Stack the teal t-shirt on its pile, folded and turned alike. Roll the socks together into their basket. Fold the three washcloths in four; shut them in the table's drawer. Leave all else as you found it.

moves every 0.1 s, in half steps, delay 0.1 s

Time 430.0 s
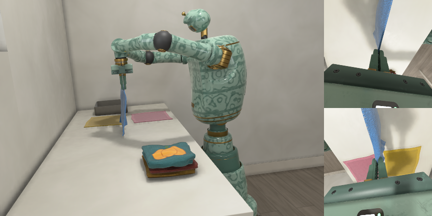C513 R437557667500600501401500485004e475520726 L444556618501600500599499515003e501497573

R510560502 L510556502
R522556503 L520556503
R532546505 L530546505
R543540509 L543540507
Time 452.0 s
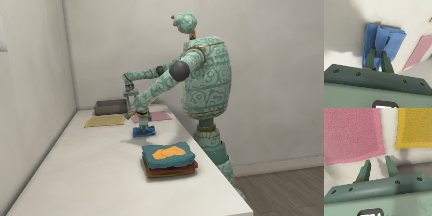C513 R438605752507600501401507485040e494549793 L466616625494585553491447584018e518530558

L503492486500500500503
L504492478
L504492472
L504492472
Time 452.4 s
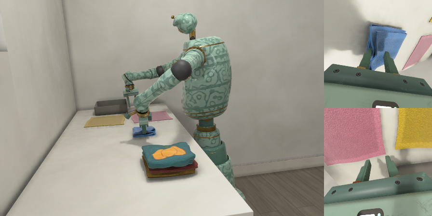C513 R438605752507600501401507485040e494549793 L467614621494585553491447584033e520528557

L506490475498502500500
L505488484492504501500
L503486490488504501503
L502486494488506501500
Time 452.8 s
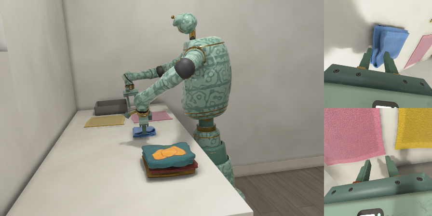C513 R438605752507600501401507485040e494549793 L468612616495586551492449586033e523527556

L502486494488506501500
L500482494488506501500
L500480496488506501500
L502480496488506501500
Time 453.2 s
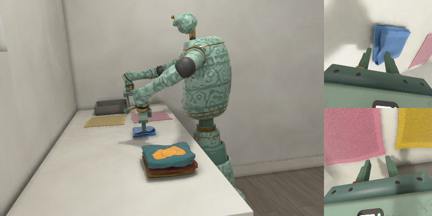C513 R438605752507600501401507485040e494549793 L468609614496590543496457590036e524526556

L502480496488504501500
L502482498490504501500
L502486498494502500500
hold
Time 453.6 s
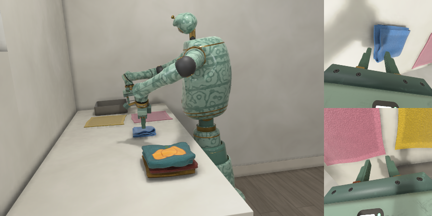C513 R438605752507600501401507485040e494549793 L468605614497593535499464593036e524525555

L500498500498500500500
L500500500
hold
L500498502500502500500
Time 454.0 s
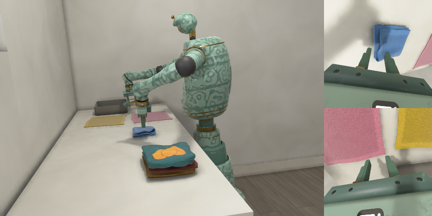C513 R438605752507600501401507485040e494549793 L468604614497594534500466594036e524525555

L497494518498508500500
L495488539494516500500
L491484559488524503500e441504519
L488482573486530503500e422502528
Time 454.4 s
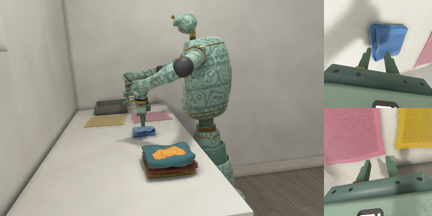C513 R438605752507600501401507485040e494549793 L467603617498595532505468595036e520525557

L486482577486532501500
L486484577486532501503
L486488575484534503500
L484492574486534503500
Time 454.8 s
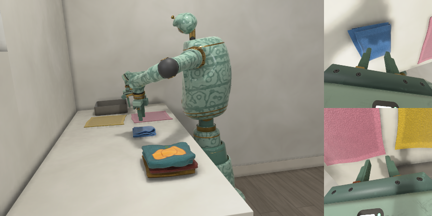C513 R438605752507600501401507485040e494549793 L464600633503597522527478594039e503526564

L486496573490534503500
L484498572492534503500
L484500572496534502500
L484502572498536502500
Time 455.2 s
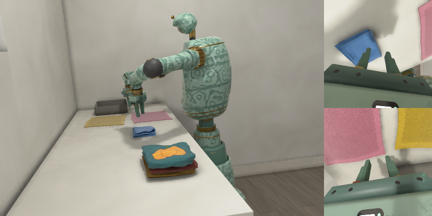C513 R438605752507600501401507485040e494549793 L461599649505599512551487585039e486526578

L483502570498536502500
L483504570498536502500
L483506570498536502500
L481508568498536502500
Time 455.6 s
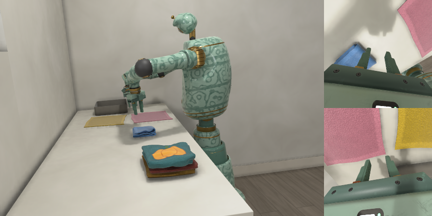C513 R438605752507600501401507485040e494549793 L457600664507599509572489569039e475526593

L481510568500536504500
L481514566500536504500
L481516564498536502500
L481518564498534502500
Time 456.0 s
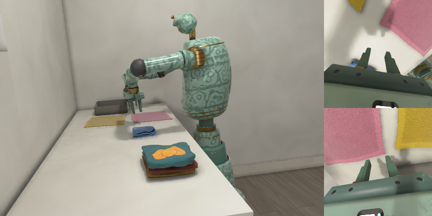C513 R438605752507600501401507485040e494549793 L453602679508600506588490547039e468527609

L481520564498534502500
L481522560498534504500
L486518547500528504500
L490514531500520502500
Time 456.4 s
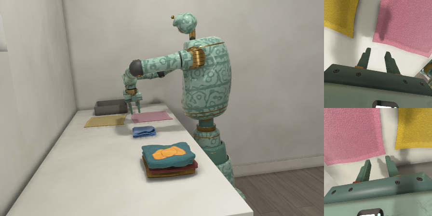C513 R438605752507600501401507485040e494549793 L449607693508600502597492524039e465529625

L495506514
L498502504
hold
hold
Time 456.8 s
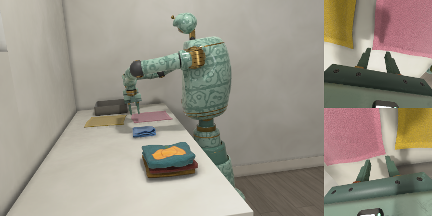C513 R438605752507600501401507485040e494549793 L448609697507600501599493515039e465530631

R500508498 L500506500
R500518496 L500516500
R500530494 L500526500500502500500
R498536494 L500532498
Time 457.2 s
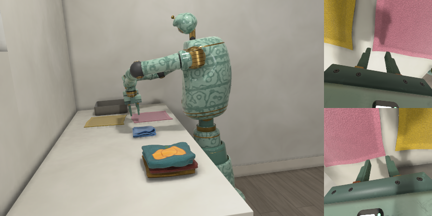C513 R438608752507600501401507486040e494550792 L448611697507600501599493515039e465531631

R498540494 L500534498
R497538492 L500532500
R500532494 L502526500
R500522496 L500518500
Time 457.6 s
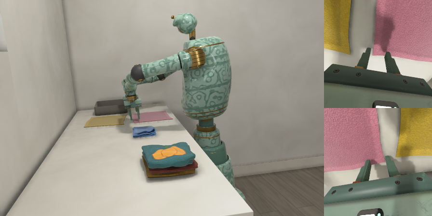C513 R437617750507600501401507486040e494555789 L448618697507600501599493514039e466535632

hold
L502502500
hold
R502500500
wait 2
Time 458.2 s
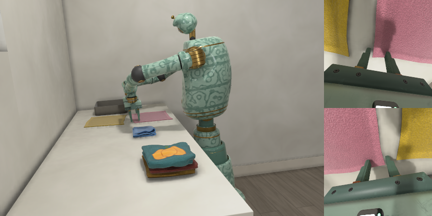C513 R437619750507600501401507486040e494556788 L448620697507600501599493514039e466537633

L500500500
R500502500 L500502500
R500504500 L502504500
R502504500 L502504500
R502504500 L502504500
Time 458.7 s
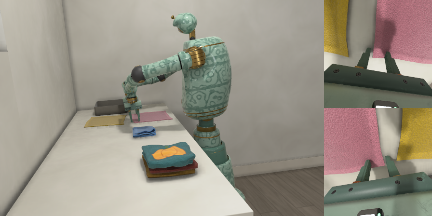C513 R437619750507600501401507486040e494556788 L448621697507600501599493514039e466537633

R502504500 L500504500
R502504500 L500504500
R500504500 L500504500
R500504500 L502504500
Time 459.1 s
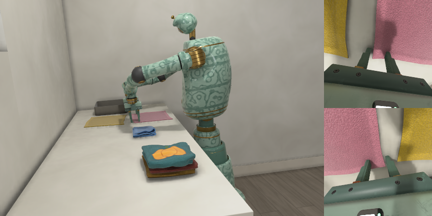C513 R437620750507600501401507486040e494557788 L448622697507600501599493514039e467538633

R502504500 L502504500
R502504502500498500494 L502504500500500500495
R504504502 L504504500
R506504502500500500494 L506504502500500500496
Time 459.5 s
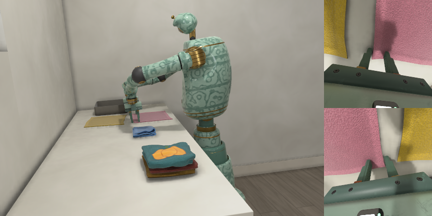C513 R437621750507600501401507485034e494557788 L448622697507600501599493514034e467538633

R506504502 L506504502
R506502502500500500496 L506504500500500500496
R508502501 L508504499
R508504501500500500495 L506504500498500502495
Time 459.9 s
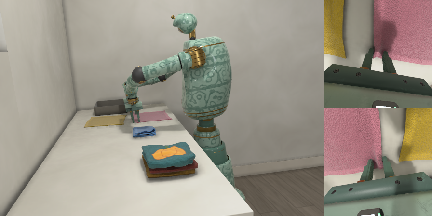C513 R438621750506600501401507485025e495557788 L449622697507600502599493514025e467538633

L508504499
R506504502500500500496 L506504500500500500496
R508504501 L506504500
R508504501500500500496 L506504500500500500496
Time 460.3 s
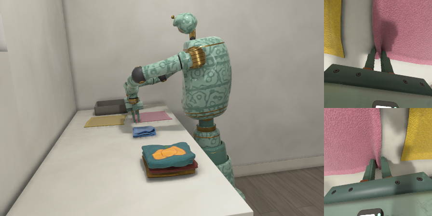C513 R439621750506600501401506485016e496557789 L450622697506600501599493514016e467538633

L508504501
R508504501500500498494 L508504501498500500494
R510504501500500498494 L512504501500500498494
R510504501 L510504501
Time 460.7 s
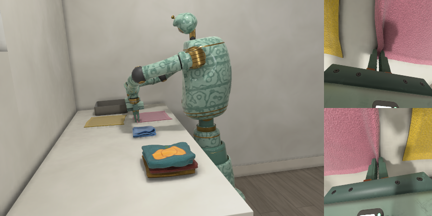C513 R441620750507600501401507485006e496557790 L451622697506600501599494514007e467538633

L508504499500500500500
hold
hold
hold
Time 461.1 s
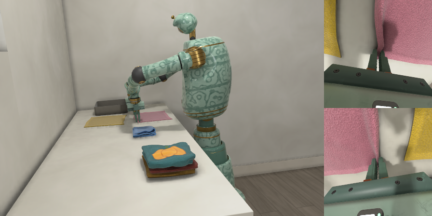C513 R441620750507600501401507485006e497557791 L452622698506600501599494514007e467538633

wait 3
R508484501500500502500 L506484500498500502500
R514462501500500506500 L512460499498498504500
R518436501499500508500 L516432501498498506500
R524418496499502508500 L522418498497500508500
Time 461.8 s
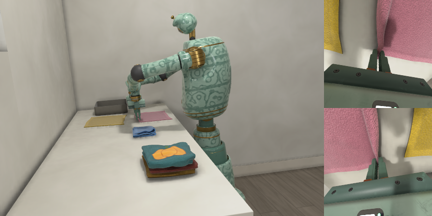C513 R443615751504600501401504485005e498556794 L453617698504600501599496515007e466535632

R530412494498502506500 L528412496498500506500
R533412491498500504500 L534412495
R537414487 L537414489498500500500
R539414483 L541416485498500500500
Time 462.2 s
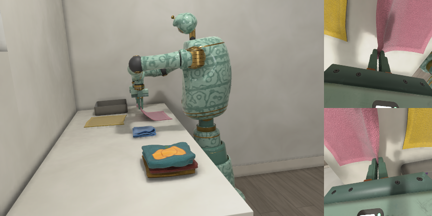C513 R450597749499600500401499485005e499547801 L459598697500600500599500515007e465523628

R540418479 L542418479
R542418475 L544420474
R542418471 L544422470
R541418467 L541420467
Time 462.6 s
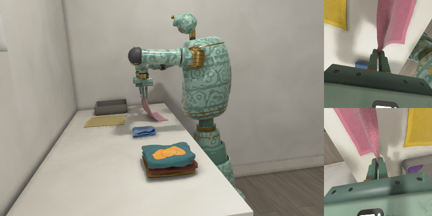C513 R458580744499600500401499485005e498536805 L468581692500600500599500515007e465512622

R543422458 L541422459
R544424452500502500500 L542426452
R546436446 L544438446
R547452440 L543452440
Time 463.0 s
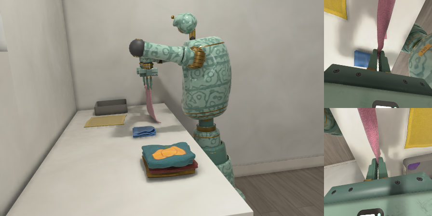C513 R468564736499600500401499486005e494523803 L477565683500600500599500515007e469502613

R547468432e466468451 L543468432
R546478428 L542480428
R539488439 L535490439
R527494456 L525496456
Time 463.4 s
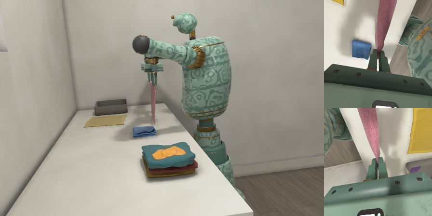C513 R477558721500600500401500486005e487515793 L485559669500600500599500515007e475498599

R514498477 L512498477
hold
L502500500
hold
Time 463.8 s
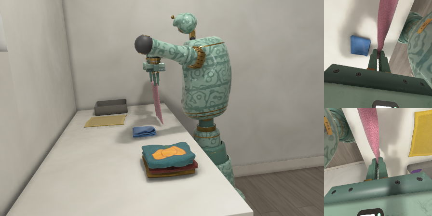C513 R480558717500600500401500486005e484513788 L487558664500600500599500515007e478498593

hold
hold
hold
R500514500 L500514500
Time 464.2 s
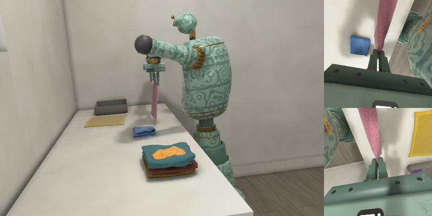C513 R480558717500600500401500486005e484513788 L488559664500600499599500515007e478498593

R500530498 L500530498
R496544496 L498544496
R492550497500498500500 L494550494
R484550495 L484548495
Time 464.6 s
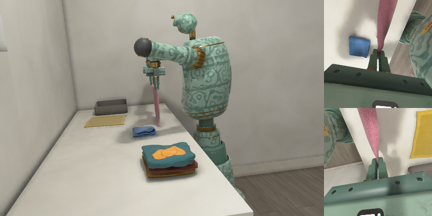C513 R479565717500600500401500486005e484517788 L487566664500600499599500515007e477502593

R471546494e497548492 L472544496
R457540493e497548488 L459540493
R449536492 L449536492
R443534491 L443532491
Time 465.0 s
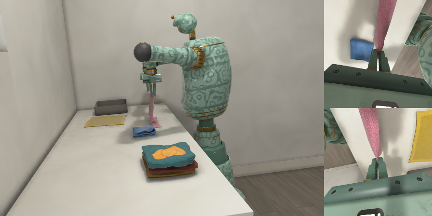C513 R472574715501600500401501485005e483527786 L480575663501600499599500515007e476507592

R441532491 L439530491
R443528491 L443528491
R445524492 L445526490
R447524492 L445524490
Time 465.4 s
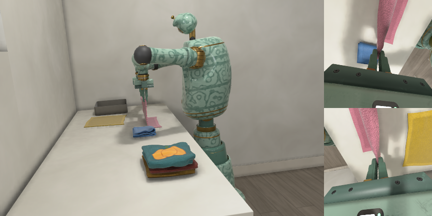C513 R459581713501600500401501485005e482533782 L467582661501600499599499515007e476511591

R445522490 L445522492
R443520491 L445522492
R441518491 L443520491
R443518491e495520462 L443518491
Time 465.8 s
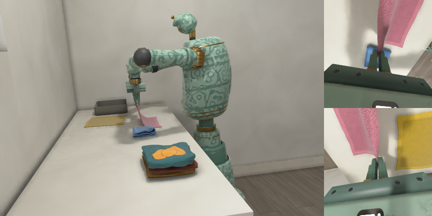C513 R447586712501600500401501485005e481537776 L455587659501600499599499515007e476513592

R443514491e495518460 L445514492
R453510492 L455510494
R467506495 L467506495
R484500497 L484502497
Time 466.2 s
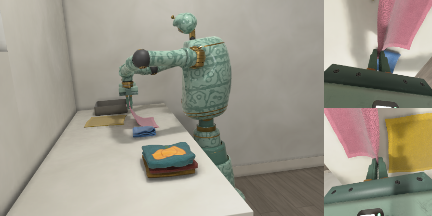C513 R437589710501600500401501485005e480541768 L445590657501600499599499515007e474515594

R494496498
hold
R500498500500500502500
hold
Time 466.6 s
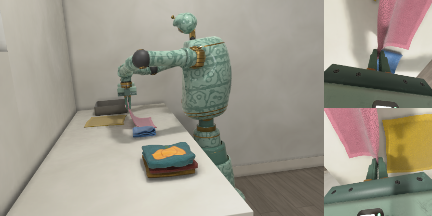C513 R435589710500600500401500485005e479541767 L443590657500600499599500515007e474515595

hold
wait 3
R502500500
R510500501500500502500 L512500503500500504500
R520502504500500506500 L525502506500500506500
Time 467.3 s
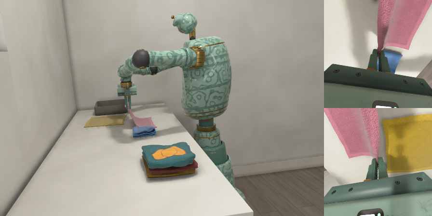C513 R435589710500600500401500485005e479541767 L443590657500600499599500515007e474515595

R533506505499500510500 L539506507501500508500
R541512507497500512500 L547510508501500510500
R543518507499500510500 L549516508499500512500
R545520506499500510500 L547520508499500512500
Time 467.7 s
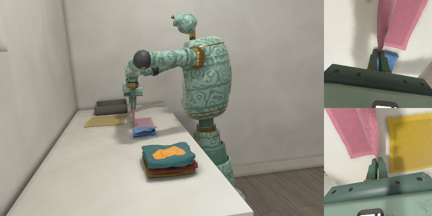C513 R442591711492600499401492485005e482543773 L452592659493600500599507515007e475516592

R545526506497498510500 L545524506499500512500
R545530506497498512500 L543528507499500512500
R543532507499500512500 L541532507497500510500
R541532505499500510500 L539534507497500510500
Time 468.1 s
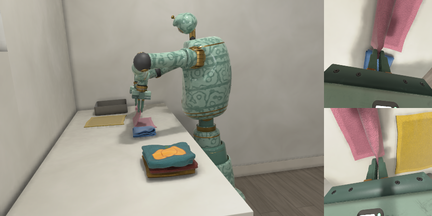C513 R451597713483599498403483485005e486548780 L461598660484599499598516515007e475519592

R539534505499500510500 L539536505499500510500
R537538505497500510500 L537538505499500512500
R533540505497500510500 L535540505499500510500
R531542506499500510500e531540512 L529540506499500510500
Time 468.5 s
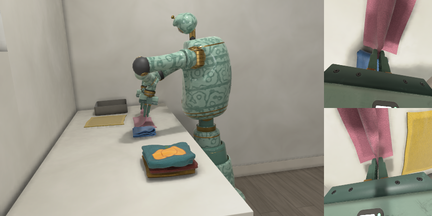C513 R459605714476597496404476486005e491554785 L469606661476597497596524514006e473524596

R526546504 L524544504
R522546502 L522546502
R516538503 L516540503
R510526501 L508528501
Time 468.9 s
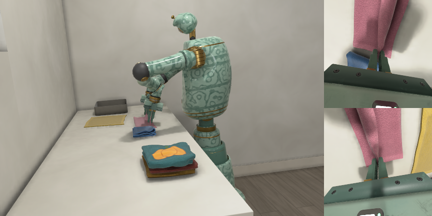C513 R464615714473596497405472486005e497562786 L474616662473596497595528514006e472531600

R504514502 L504514502
R502504500
hold
hold
R502500500500500498503 L502498500500500498505
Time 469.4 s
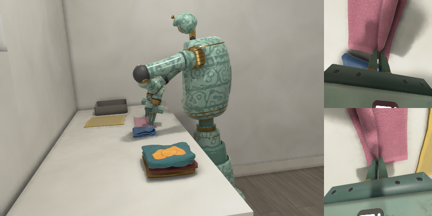C513 R465617715473596497405472486005e498563786 L474618662473596497595528514006e472534601

R502500500500500498513 L504498500500500498512
R506500502500500496500 L506498500500500496500
R510498501500500494512 L510498499500500494512
R512496501500500494500 L512498501502500494500
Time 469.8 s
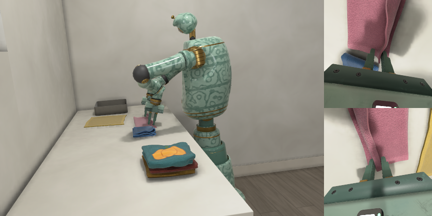C513 R465617715474597496404474486018e498563786 L475618662474597497596526514018e472534601

R512496503502500494505 L514496503501500492504
R518494503501498492500 L518494503501500490500
R522492504501498488500 L520492504501500490500
R522488504503500488500 L524490504501500488500
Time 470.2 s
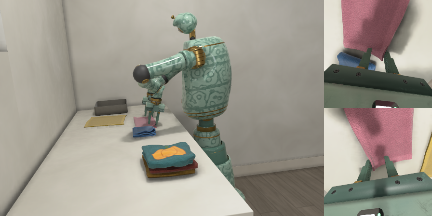C513 R468617715479598497403479485035e498562787 L478618663480598497597520515034e473534600

R522486504503500488500 L524486504501500488500
R516482503501500488500 L514482501503496488500
R506476502501500488503 L508478499503492490503
R500472500503500490500 L504472500501492490500
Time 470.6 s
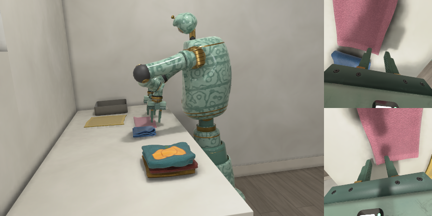C513 R473614716488599498402488485035e496560787 L482615663489599498598511516034e473533598

R500470500503502490500 L502468500501492490500
R500472500 L498472500502492494500
R500478500500500496500 L500480500502494496500
R502488500 L500488500
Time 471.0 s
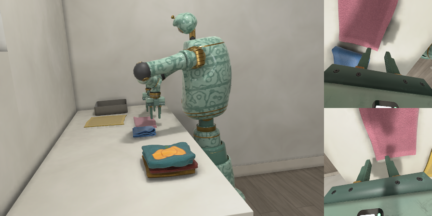C513 R473608716495600499401495485038e492555786 L482609663495600499597505522037e474530596

hold
hold
hold
hold
R489496513 L497496508498492500500
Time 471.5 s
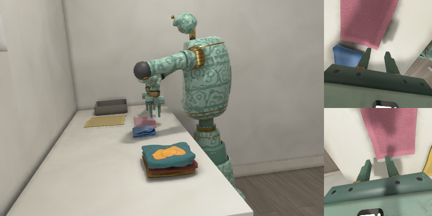C513 R473606716496600499401496485038e492554787 L482607663496600500597504523037e474530595

R474494530 L491494515498482500500
R461492545 L488492523498472498500
R454490552 L486490529498468498500
R450490554 L484490531498464500500
